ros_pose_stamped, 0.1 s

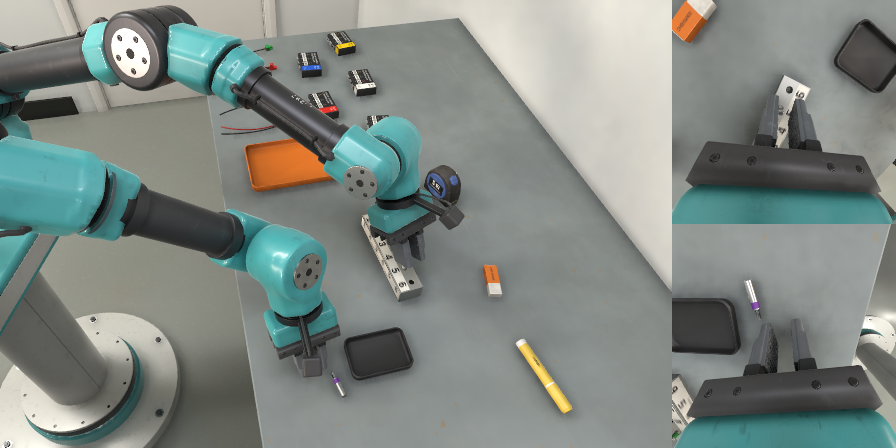R 727 -187 25, 19 -29 -94, -86 -51 -2, 20. L 866 -3 76, 30 -34 -89, -74 -67 1, 16. Camera 779 -514 759, -5 63 -77, 99 12 4
right_pose: {position: {x: 0.7265, y: -0.1871, z: 0.0252}, orientation: {x: 0.856, y: -0.487, z: 0.157, w: 0.077}}
right_gripper: {position: 0.0196}
left_pose: {position: {x: 0.8655, y: -0.0029, z: 0.0756}, orientation: {x: 0.889, y: -0.394, z: 0.210, w: 0.096}}
left_gripper: {position: 0.0157}

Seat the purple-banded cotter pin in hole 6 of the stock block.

right_pose: {position: {x: 0.7322, y: -0.1906, z: 0.0412}, orientation: {x: 0.856, y: -0.487, z: 0.157, w: 0.078}}
right_gripper: {position: 0.0325}
left_pose: {position: {x: 0.8492, y: 0.0036, z: 0.1120}, orientation: {x: 0.852, y: -0.444, z: 0.239, w: 0.139}}
left_gripper: {position: 0.0197}
